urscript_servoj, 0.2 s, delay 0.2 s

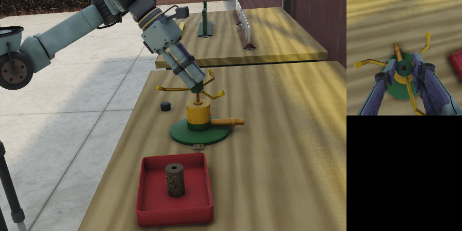R joints -19 108 71 112 97 79 -57, 652 -373 148, 46 -40 -79, -66 -75 0, 28. Torso joints 547. Base. Camera 339 -1166 431, 28 87 -41, 94 -34 -8
servoj([-0.3295, 1.8812, 1.2362, 1.9525, 1.6988, 1.3848, -0.9964])
rq_move(195)
set_torso([0.547])
set_base([0.000, 0.000, 0.0000])

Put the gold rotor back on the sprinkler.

servoj([-0.3356, 1.8578, 1.2717, 1.9869, 1.7373, 1.3618, -1.0221])
rq_move(218)
set_base([0.000, 0.000, -0.0001])
